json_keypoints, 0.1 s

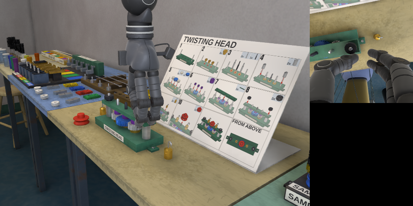R 592 -93 99, 0 -1 -100, -10 -99 1, 21, tips 0 -18 174, 15 25 178, -15 25 178. Base. Camera 316 -656 334, 46 83 -31, 88 -48 0
{"arm": {"points": [591.7, -91.9, 219.3, 593.9, -72.7, 99.2, 589.7, -113.3, 99.5], "thumb": [0.0, -18.3, 173.9], "index": [15.2, 24.7, 177.8], "middle": [-15.2, 25.3, 178.0]}, "base": [0.0, 0.0, 0.000]}

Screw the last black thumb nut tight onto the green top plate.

{"arm": {"points": [607.3, -76.5, 219.5, 610.5, -50.4, 99.4, 604.8, -104.0, 99.7], "thumb": [0.0, -32.1, 177.8], "index": [15.2, 24.5, 177.4], "middle": [-15.2, 25.2, 178.1]}}
